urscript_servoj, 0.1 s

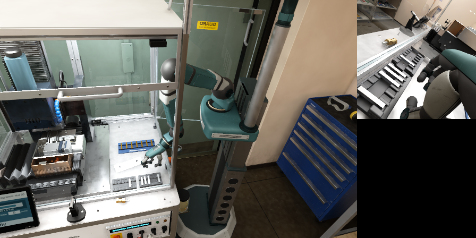R joints -31 56 137 -63 14, 404 232 1012, 12 24 -96, 93 32 19, 19, tips 17 23 106, 17 71 108, 6 44 74. Torso joints 901. Base. Camera 323 1013 1958, -4 -79 -62, -100 0 7
servoj([-0.5374, 0.9829, 2.3957, -1.0984, 0.2486])
rq_move(204)
set_thumb([0.017, 0.023, 0.106])
set_index([0.017, 0.071, 0.108])
set_middle([0.006, 0.044, 0.074])
set_torso([0.901])
set_base([0.000, 0.000, 0.0000])

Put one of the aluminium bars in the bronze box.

servoj([-0.6455, 1.0387, 2.3920, -1.1559, 0.4783])
set_base([0.000, 0.000, 0.0002])
